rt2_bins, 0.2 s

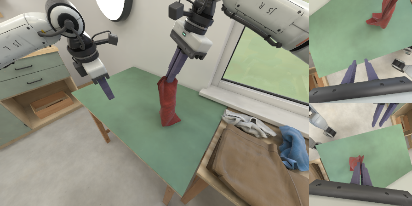R 534 -57 301, 15 29 -94, 90 36 25, 5. L 525 189 237, 26 -2 -97, -78 -59 -20, 32. Base. Head 0 41. Camera 154 0 507, 75 0 -66, 0 -100 0

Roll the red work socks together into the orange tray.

0 128 128 146 128 128 128 255 128 128 145 128 128 128 191 128 128 128 128 128
